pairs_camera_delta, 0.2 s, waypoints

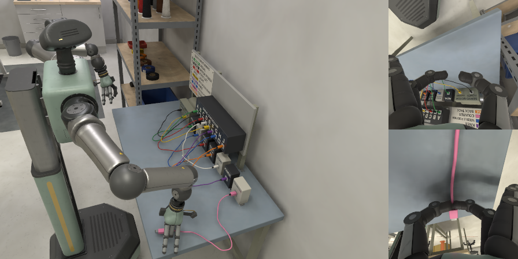R -115 429 1117, -29 84 46, 20 52 -83, 0, tips 0 -10 129, 23 98 133, 0 7 131, -23 96 135. L -508 -202 1690, 29 85 44, 14 -50 86, 18, tips 0 19 129, 23 -101 131, 0 -17 130, -23 -96 135. Base. Camera 1020, 8 -81 -59

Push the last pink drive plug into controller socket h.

R: position x=+6 y=-29 z=-12 rotation rx=-0.2 ry=+2.0 rz=+1.5 thumb thumb_x=+0 thumb_y=+9 thumb_z=-6 index index_x=+0 index_y=+4 index_z=-4 middle middle_x=+0 middle_y=-16 middle_z=-10 ring ring_x=+0 ring_y=+1 ring_z=-1 | L: position x=+0 y=+0 z=+0 rotation rx=+0.0 ry=+0.1 rz=-0.1 thumb thumb_x=+0 thumb_y=-1 thumb_z=-1 index index_x=+0 index_y=-3 index_z=-3 middle middle_x=+0 middle_y=+0 middle_z=+0 ring ring_x=+0 ring_y=-5 ring_z=-4
